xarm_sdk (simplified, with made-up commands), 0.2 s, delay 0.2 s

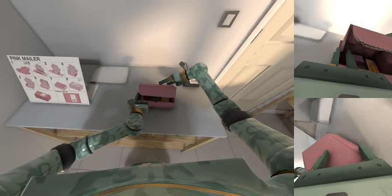R 597 -161 878, 24 73 -64, 43 -68 -60, 92. L 513 9 874, 98 -16 -15, -15 -99 4, 20. Base. Camera 142 -6 1357, 58 -4 -81, -8 -100 0
right.set_servo_cartesian([596.6, -161.0, 878.0, -137.0, -28.5, 8.6])
right.set_gripper_position(710)
left.set_servo_cartesian([513.4, 8.8, 873.8, 166.1, -80.9, 5.0])
left.set_gripper_position(153)
base.move(0.0, 0.0, 0.0)

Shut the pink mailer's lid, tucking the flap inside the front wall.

right.set_servo_cartesian([596.3, -160.3, 877.4, -137.1, -28.4, 8.6])
left.set_servo_cartesian([476.4, 33.5, 883.1, 165.8, -80.7, 5.3])
left.set_gripper_position(164)
base.move(0.1, -0.1, 0.0)
